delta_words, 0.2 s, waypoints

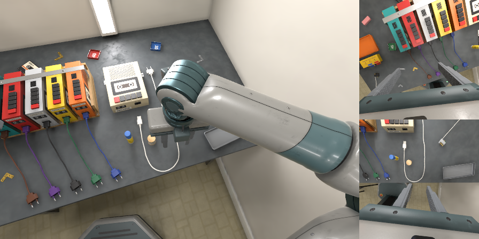R 29 517 177, 1 100 0, 99 -1 17, 50. L -504 491 194, 0 100 0, 100 0 9, 128. Camera 729, 7 90 43, 100 -8 0

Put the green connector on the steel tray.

R left 75 down 8 away 17 ccw 2 tipleft 1 L left 67 up 8 near 19 tipaway 0
